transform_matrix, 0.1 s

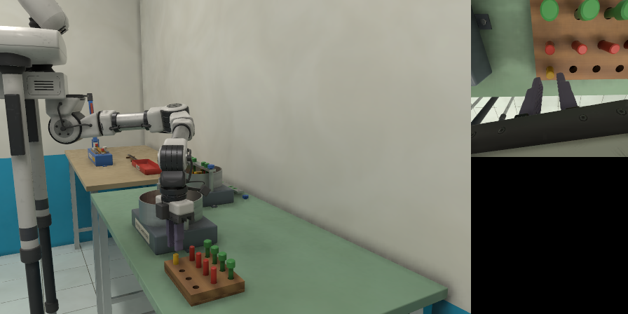R 495 -472 902, 0 -1 -100, 34 -94 1, 24. Base. Camera 312 -1386 1290, 35 92 -17, 94 -35 1
matrix: 0.940 0.341 0.000 0.495 0.341 -0.940 -0.008 -0.472 -0.003 0.007 -1.000 0.902; gripper: 0.024
base: 0.000 0.000 0.000

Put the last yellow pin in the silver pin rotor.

matrix: 0.940 0.341 0.000 0.496 0.341 -0.940 -0.008 -0.472 -0.003 0.008 -1.000 0.877
